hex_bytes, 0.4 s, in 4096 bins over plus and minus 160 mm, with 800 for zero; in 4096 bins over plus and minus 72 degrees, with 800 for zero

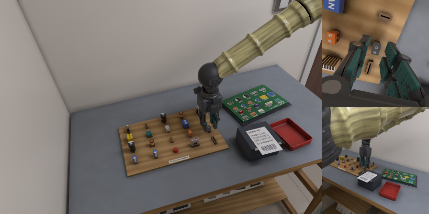R 127 708 699, 1 100 0, 97 -1 25, 29. Base. Camera 766, -6 65 75, 100 9 0

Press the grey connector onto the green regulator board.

8048118BD800800800BD4800800800
